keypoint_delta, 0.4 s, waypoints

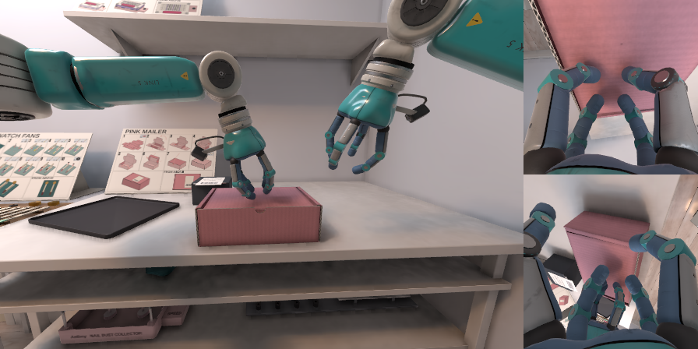R 152 27 335, -22 89 39, -67 16 -73, 89, tips 0 -70 122, 33 0 123, 0 32 123, -12 0 123. L -7 90 359, 30 94 16, -73 12 67, 30, tips 0 24 124, 23 0 124, 0 -20 123, -20 0 123. Base. Head 9 10. Camera 993, 0 17 99, 100 0 0

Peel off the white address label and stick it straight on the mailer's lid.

R499500499468508466532493536t500531502i481500500m500481500r500500500 L476499514538470556518494508t500505499i506500499m500492500r492500500
